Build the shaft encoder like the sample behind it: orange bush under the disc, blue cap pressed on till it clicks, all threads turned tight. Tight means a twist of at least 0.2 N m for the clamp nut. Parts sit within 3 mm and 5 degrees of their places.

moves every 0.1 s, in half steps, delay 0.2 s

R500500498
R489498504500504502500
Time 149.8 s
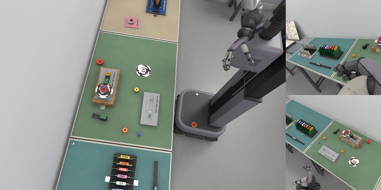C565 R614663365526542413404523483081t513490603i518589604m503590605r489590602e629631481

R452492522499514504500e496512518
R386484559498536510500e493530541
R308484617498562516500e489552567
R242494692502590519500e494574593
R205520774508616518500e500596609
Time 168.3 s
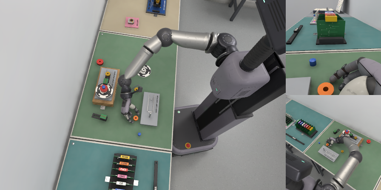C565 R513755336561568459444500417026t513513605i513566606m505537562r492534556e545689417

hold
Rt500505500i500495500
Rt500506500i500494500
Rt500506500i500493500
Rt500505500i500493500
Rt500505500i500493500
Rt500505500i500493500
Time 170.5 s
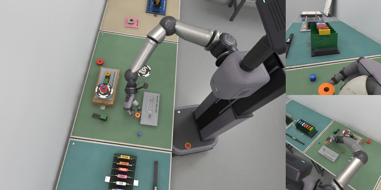C565 R516741337551568448429500430010t513522604i513553606m505537554r492534549e549674429

R544464505500548500500
R550476507500548500500t501518495m500501499r500501499
R552490507500544500500
R552500507500540500500
R548508505500534500500
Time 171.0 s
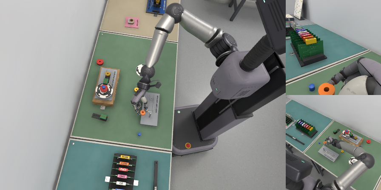C565 R523733337532568434410500457011t513522604i513553606m505538553r492535547e554666437

R544512505500530500500
R536512503502522500500
R528508503502516500500
R518506500500510500500
hold
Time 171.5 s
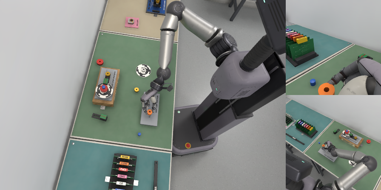C565 R531735339517568429403500478011t512522605i513553606m505538552r492536547e554668439

hold
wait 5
R500500498
hold
hold
hold
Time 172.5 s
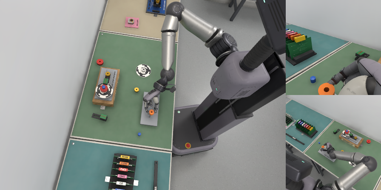C565 R532736339514568428402500481011t512522605i513553606m505538552r492536547e554669439

R500504498
R498508498
R498510498
R500512498
R502512498502500502500
R502512498
R502512498
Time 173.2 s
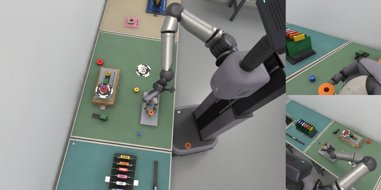C565 R532737339514568428402500481011t512522605i513553606m505538552r492536547e554671439

R502514498
R500520498
R500528498
R500534498
R502538498
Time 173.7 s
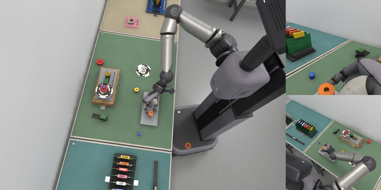C565 R531740339514568428402500481011t512522605i513553606m505538552r492536547e553674438

R502540498
R502540498
R502536498
R502530498
hold
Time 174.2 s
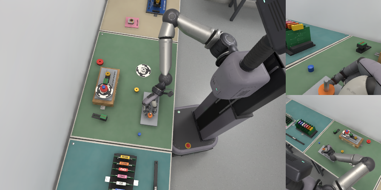C565 R531748339514569429402500481011t512522605i513553606m505538552r492536547e551680438

hold
hold
hold
Rt502514496i503486495r500501500
Rt501505499i501495499r500501500
Rt500499500i500501500r500499500
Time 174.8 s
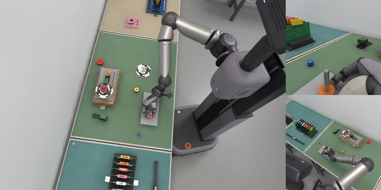C565 R532751339514569428402500481011t513522605i513553606m505538552r492536547e551682437

R502500498t499498500i499502500r500499500
Rt499497500i499503500
Rt500496500i500504500
R500500498t500490500i500511499m500499504r500499504
Rt500489499i500509499m500499505r500499506
Rt500493500m500500505r500499506
Rm500500505r500500505
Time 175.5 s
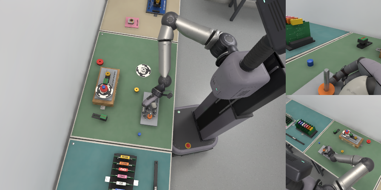C565 R531751339514569428402500481026t513512605i512564605m505537556r492534550e551683437

Rt500501500m500500505r500500503
hold
R502498500
R500488506t500502500
R498478518t500503500e514486526
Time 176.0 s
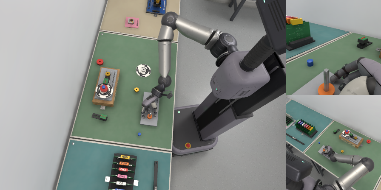C565 R531752339514569429402500481029t513510604i512566605m505537562r492534555e551683437

R495466534t500502500
R493460552
R491462566
R491472578498500500500
R490486590496500498500
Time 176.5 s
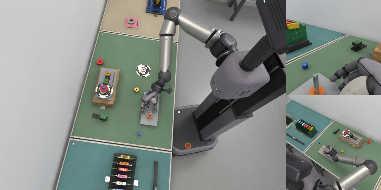C565 R530746346514569429402500481027t513512604i512566605m505537562r492534555e556678445

R490496602494500498500
R490502618494500498500
R488504630494500500500
R487506636494500500500
R487506636492500498500
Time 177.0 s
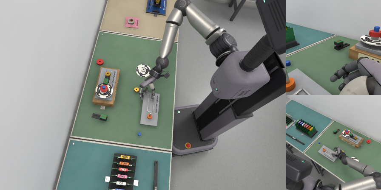C565 R528744367514566426402500481027t513512604i512566605m505537562r492534555e572679462

R490506620492500498500
R492506602492500498500
R492506588
R492506582496498498500
R492506582496498498500
